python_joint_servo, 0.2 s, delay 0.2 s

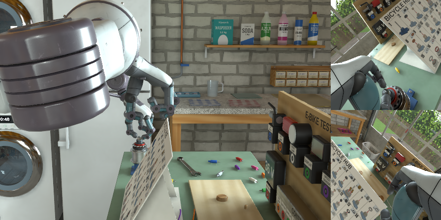R joints 113 54 -84 137 -114 84 -107, 541 -101 350, 0 0 -100, 98 20 0, 25, tips 24 26 133, 25 90 135, 9 54 93. L joints 90 87 -88 109 97 -41 -21, 584 467 139, -2 0 -100, -80 60 1, 9, tips 25 -37 134, 26 -78 136, 9 -55 82. Torso joints 521. Base. Camera 389 -1052 584, 19 96 -21, 98 -19 1
right.servo_j([1.980, 0.939, -1.470, 2.389, -1.996, 1.459, -1.869])
right.gripper.move(0.025)
right.move_thumb(0.024, 0.026, 0.133)
right.move_index(0.025, 0.090, 0.135)
right.move_middle(0.009, 0.054, 0.093)
left.servo_j([1.566, 1.514, -1.539, 1.901, 1.699, -0.720, -0.373])
left.gripper.move(0.009)
left.move_thumb(0.025, -0.037, 0.134)
left.move_index(0.026, -0.078, 0.136)
left.move_middle(0.009, -0.055, 0.082)
torso.move(0.521)
base.move(0.000, 0.000, 0.000)

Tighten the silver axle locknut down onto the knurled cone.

right.move_index(0.025, 0.089, 0.136)
left.servo_j([1.535, 1.545, -1.529, 2.046, 1.121, -0.732, 0.522])
left.gripper.move(0.008)
left.move_thumb(0.025, -0.038, 0.133)
left.move_middle(0.008, -0.055, 0.092)
